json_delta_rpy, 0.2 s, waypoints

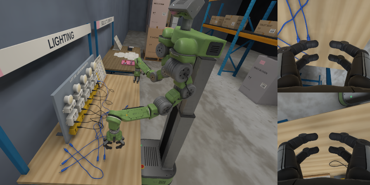R 270 -483 920, 0 0 -100, 18 98 0, 22, tips 18 -19 131, 18 19 131, -18 19 131, -18 -20 131. L 404 334 876, 2 0 -100, -99 -14 -2, 22, tips 18 19 131, 18 -19 131, -18 -19 131, -18 19 130. Base. Camera 321 857 1636, -6 -84 -54, -100 1 10

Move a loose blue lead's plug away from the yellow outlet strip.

{"right": {"position": {"x": 1.3, "y": -1.1, "z": -0.9}, "rotation": {"roll": 0.1, "pitch": 0.1, "yaw": 0.0}, "thumb": {"thumb_x": 0.0, "thumb_y": -0.3, "thumb_z": -0.2}, "index": {"index_x": 0.0, "index_y": 0.2, "index_z": 0.0}, "middle": {"middle_x": 0.0, "middle_y": 0.6, "middle_z": -0.1}, "ring": {"ring_x": 0.0, "ring_y": 0.1, "ring_z": 0.2}}, "left": {"position": {"x": 43.1, "y": 1.1, "z": -17.4}, "rotation": {"roll": 0.5, "pitch": -3.1, "yaw": 0.0}, "thumb": {"thumb_x": 0.0, "thumb_y": -0.5, "thumb_z": 0.0}, "index": {"index_x": 0.0, "index_y": 0.4, "index_z": -0.1}, "middle": {"middle_x": 0.0, "middle_y": 0.7, "middle_z": -0.1}, "ring": {"ring_x": 0.0, "ring_y": -0.4, "ring_z": -0.1}}}
